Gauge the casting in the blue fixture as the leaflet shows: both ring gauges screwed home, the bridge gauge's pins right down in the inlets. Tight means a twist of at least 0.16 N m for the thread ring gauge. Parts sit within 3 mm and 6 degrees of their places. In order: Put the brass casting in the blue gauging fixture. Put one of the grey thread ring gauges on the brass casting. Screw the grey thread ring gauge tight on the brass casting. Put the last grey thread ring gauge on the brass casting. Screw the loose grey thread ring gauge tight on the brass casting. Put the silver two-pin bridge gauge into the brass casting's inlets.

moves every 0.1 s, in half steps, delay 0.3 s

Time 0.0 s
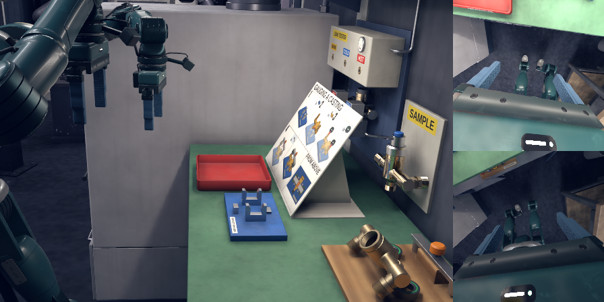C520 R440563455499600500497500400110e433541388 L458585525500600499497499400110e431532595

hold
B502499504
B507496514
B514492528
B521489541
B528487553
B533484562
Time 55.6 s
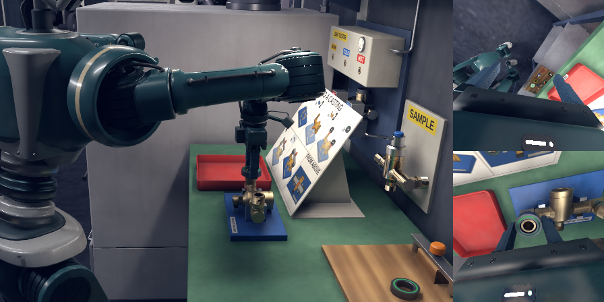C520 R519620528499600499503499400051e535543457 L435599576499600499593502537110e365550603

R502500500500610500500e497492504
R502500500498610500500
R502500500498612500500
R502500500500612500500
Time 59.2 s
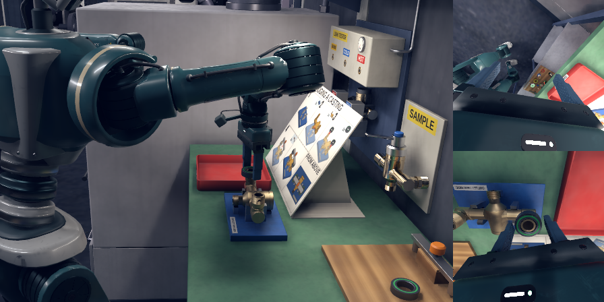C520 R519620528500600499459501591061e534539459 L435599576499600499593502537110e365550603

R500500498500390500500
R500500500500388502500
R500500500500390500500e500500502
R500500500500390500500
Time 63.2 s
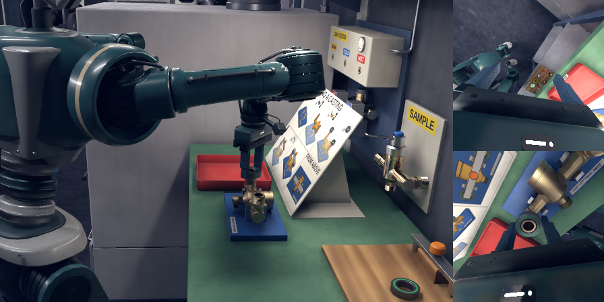C520 R519620528499600500436499423051e535542458 L435599576499600499593502537110e365550603

R502500500498610500500
R502500500500610500500
R502500500500612498500e500496500
R502500500500610498500
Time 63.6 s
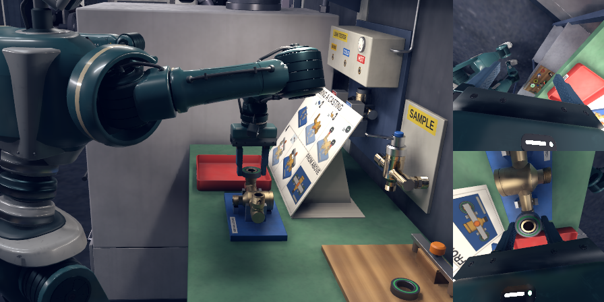C520 R519620528499600499400499495051e534541458 L434599576499600499593502537110e365550603

R502500500500610500500e497490504
R502500500500612500500
R502500500500610498500
R502500500500612498500
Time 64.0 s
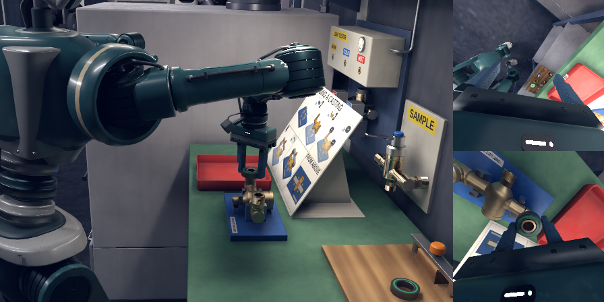C520 R519620527499600499422500562051e534541458 L435599576499600499593502537110e365550603

R502500500500610500500e497490506
R502500500500610500500
R502500500500612500500
R502500500500610500500
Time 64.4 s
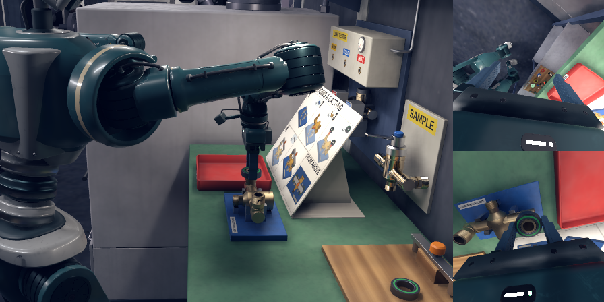C520 R519620527499600499503501600051e534540459 L435599576499600499593502537110e365550603

R502500500500602500500
R502500500500564500500
R502500500500524500500
hold
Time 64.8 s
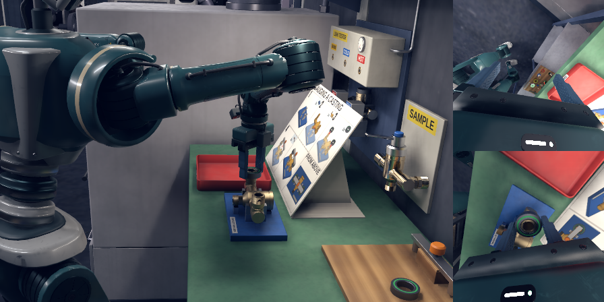C520 R519620527499600500575501566051e534538459 L434599576499600499593502537110e365550603

hold
R502500500500498500514
R502500500500498500510
hold
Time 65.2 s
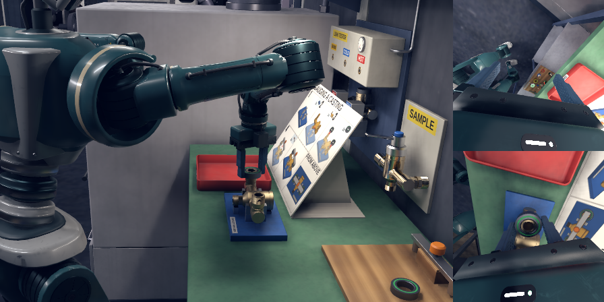C520 R519621527499600500587501550051e534538459 L434599576499600499593502537110e365550603

hold
R498500500500494500500
R500500500500456500500e500498502
R500500500500416500500
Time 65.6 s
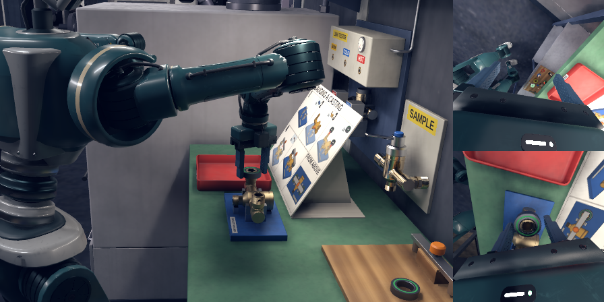C520 R519621528499600500586501550061e534538459 L435599576499600499593502537110e365550603

R500500500500400500500
R500500500500396500500
R500500500500394500500e500500502
R500500500500394500500
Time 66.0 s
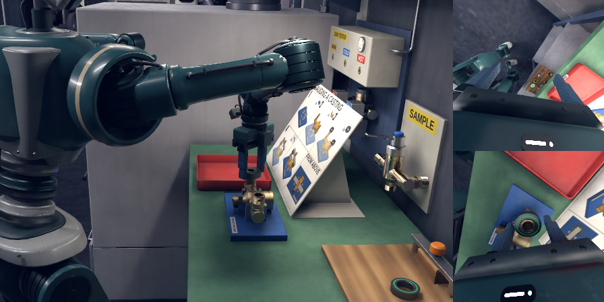C520 R519620528499600500559501581061e534538459 L435599576499600499593502537110e365550603

R500500500500394500500
R500500500500394500500
R500500500500394498500
R500500500500394500500e500500500
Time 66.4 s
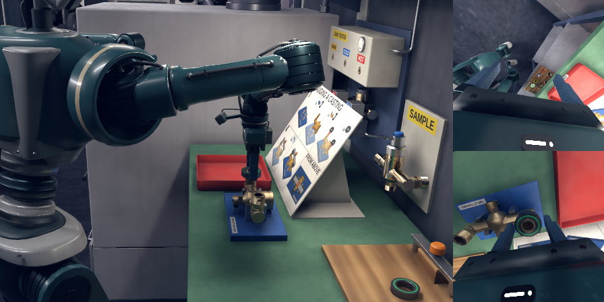C520 R519620528499600499485500599061e534539459 L435599576499600499593502537110e365550603

R500500500500394500500
R500500500500396500500
R500500500500394500500
R500500500500394500500e500502500
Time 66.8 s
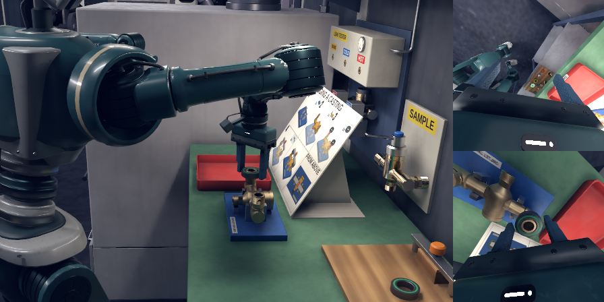C520 R519620528499600499420500559061e534540458 L435599576499600499593502537110e365550603

R500500500500396500500
R500500500500402500500
R500500498500436500500
R500500500
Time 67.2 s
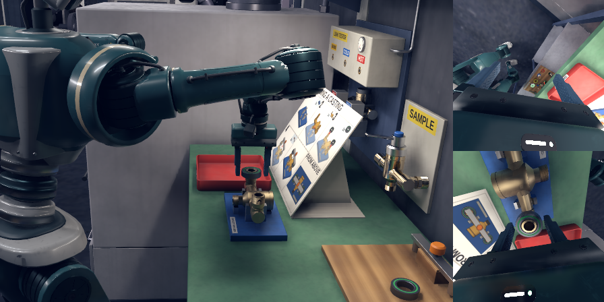C520 R519620528500600499401500485061e534541458 L435599576499600499593502537110e365550603

hold
R500500502500500500460
R500500500500500500460
R500500500500500500460
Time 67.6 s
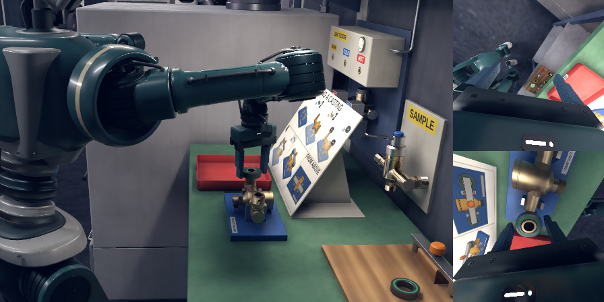C520 R519620527500600500414500450061e535542458 L435599576499600499593502537110e365550603

R502500500500500500490
R502500500500508500490
R502500500500546500490e498490502
R502500500500586500500
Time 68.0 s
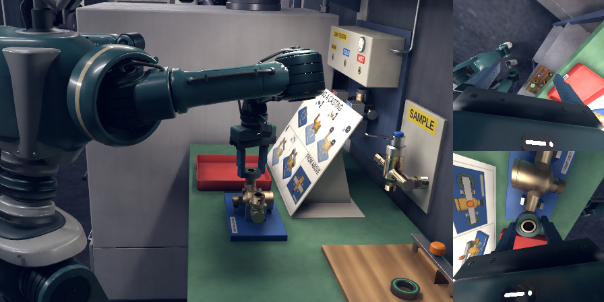C520 R519620528499600499414499450051e534542458 L435599576499600499593502537110e365550603

R502500500500606500500
R502500500500610500500
R502500500500610500500
R502500500500612500500e500494502
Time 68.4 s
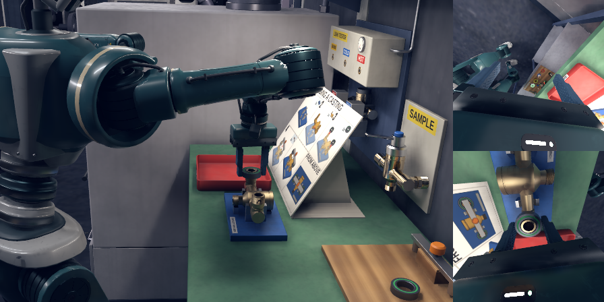C520 R519621528499600499401499490051e534541458 L434599576499600499593502537110e365550603

R502500500500612500500
R502500500500610500500
R502500500500610500500e497490506
R502500500500610500500
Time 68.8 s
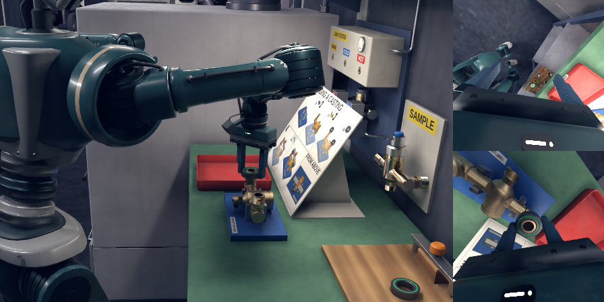C520 R519621528499600499424500565051e534541458 L435599576499600499593502537110e365550603

R502500500500610500500
R502500500500612500500
R502500500500612500500
R502500500500606500500e497490506
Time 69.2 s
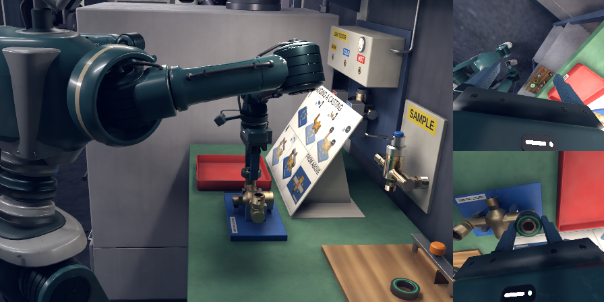C520 R519621527499600499495501600051e534539459 L434599576499600499593502537110e365550603

R500500502500566500500
R500500502500524500490
R500500502500506500490
R500500502500504500490
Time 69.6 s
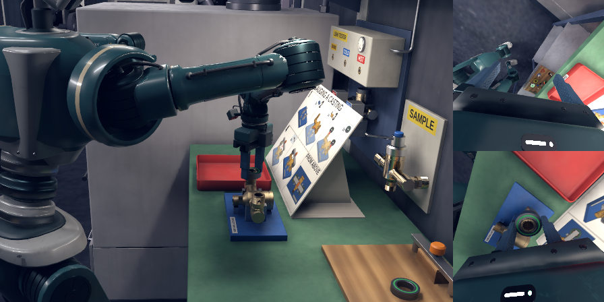C520 R519621527499600499564501577051e534538459 L435599576499600499593502537110e365550603

hold
R500500502500502500500
hold
hold
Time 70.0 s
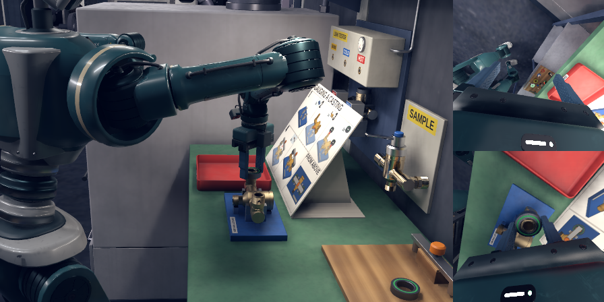C520 R519621527499600499568501574051e534538459 L435599576499600499593502537110e365550603

R500500500500524500500
R500500500500544500500
R500500500500536500500
hold
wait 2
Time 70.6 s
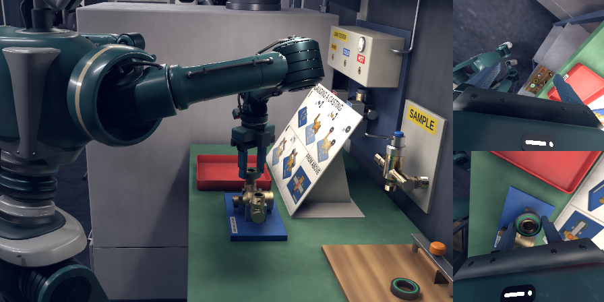C520 R519621527499600499578501563052e534538459 L435599576499600499593502537110e365550603

R500500500500500500517
hold
hold
R500500500
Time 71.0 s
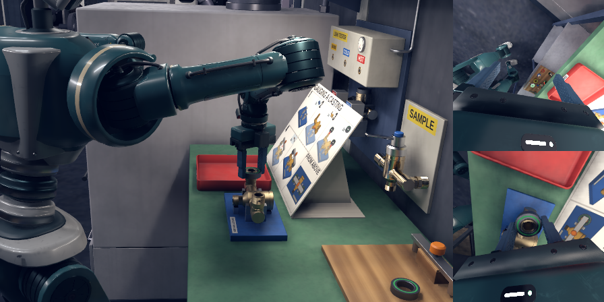C520 R519621527499600499582501558051e534537459 L435599576499600499593502537110e365550603

R500486500
R500460500
R510442487500494500500
R525442463500486500500
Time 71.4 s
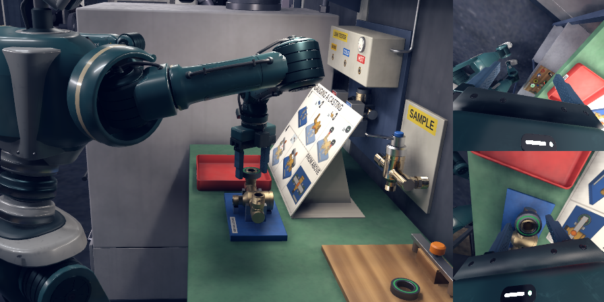C520 R519620527499600499582501558068e534537459 L435599576499600499593502537110e365550603

R543464437500476500500
R556494421500468500500
R560514416500464500500
R563518414498464500500e490524414
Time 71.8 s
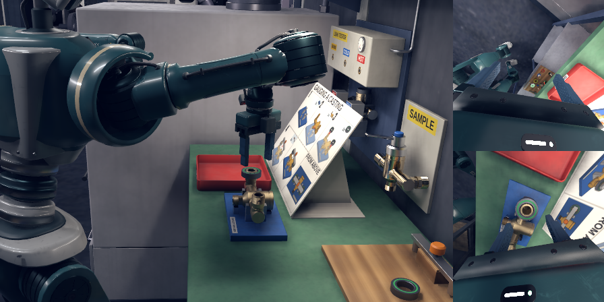C520 R523609522500600499577501563068e533534453 L434599576499600499593502537110e365550603

R563518412498464500500
R563516414500464500500
R565518412500464498500
R563518414498464498500
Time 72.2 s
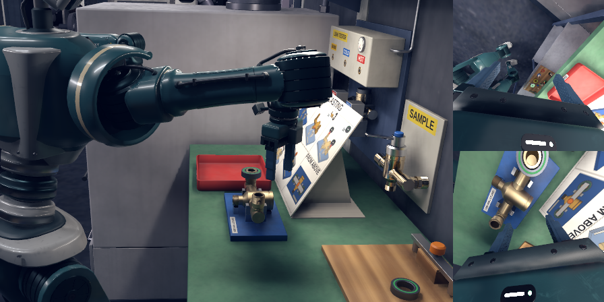C520 R536611504499600500558501581068e532539433 L435599576499600499593502537110e365550603

R563518412498464500500
R563518414500464500500
R560518416500464500500
R563518414498462498500
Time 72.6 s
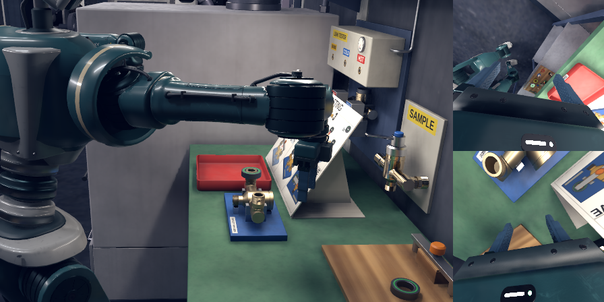C520 R548615488500600500538500593068e528547417 L435599576499600499593502537110e365550603

R563516414498462498500
R561516414500464500500
R561518414500464500500
R562518416500464498500
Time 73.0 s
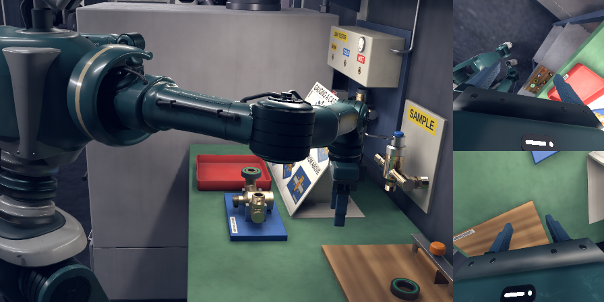C520 R563619467500600500508500600068e522552407 L435599576499600499593502537110e365550603

R562518416500464498500
R561516414498464500500
R558514421498466500500
R547512438500472498500
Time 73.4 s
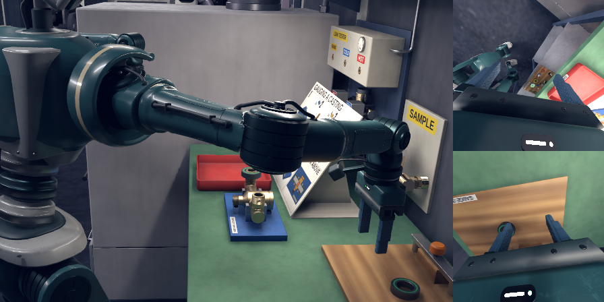C520 R577623449500600501481499598068e519555402 L435599576499600499593502537110e365550603

R530510460500480498500
R513504482
hold
hold
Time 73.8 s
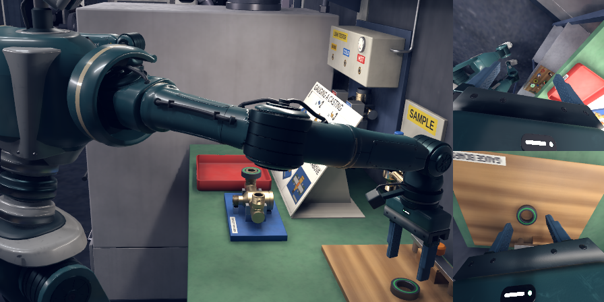C520 R588626433500600501460499592068e520554404 L435599576499600499593502537110e365550603

hold
R497518508
R492534513
R495540509
R499538504
